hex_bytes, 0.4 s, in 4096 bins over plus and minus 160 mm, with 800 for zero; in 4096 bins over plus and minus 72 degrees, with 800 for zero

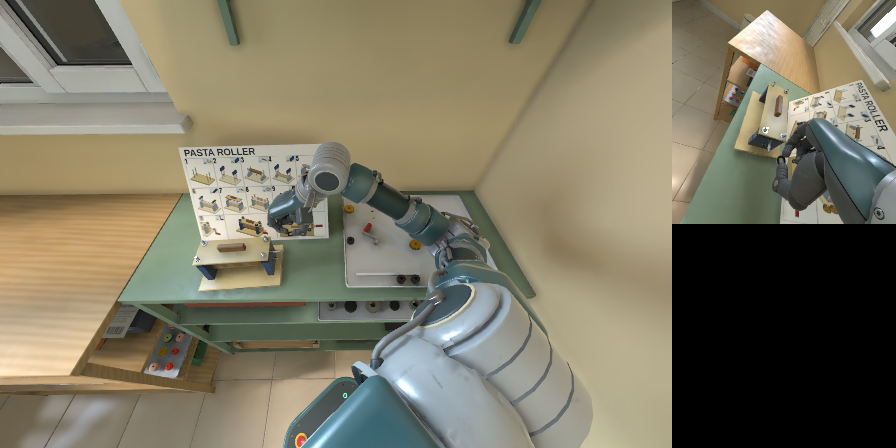R -112 442 336, 2 100 -3, -97 3 23, 3, tips 18 33 107, 19 58 108, 6 45 65, -10 41 58, -22 41 52. Base. Head -39 50. Camera 618, 0 77 64, 100 0 0

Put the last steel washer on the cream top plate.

971D118A08067FC727FFF800800800800800800800800800800800800800800800800800800800800
